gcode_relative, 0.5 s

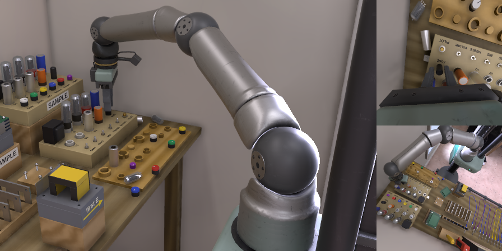R 624 -395 74, 0 0 -100, -36 93 0, 26. Camera -53 745 660, 31 -84 -44, -93 -36 3

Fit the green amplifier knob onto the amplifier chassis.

G91 G1 X-8.6 Y1.6 Z36.0 A0.0 B0.0 C0.9 S26.0
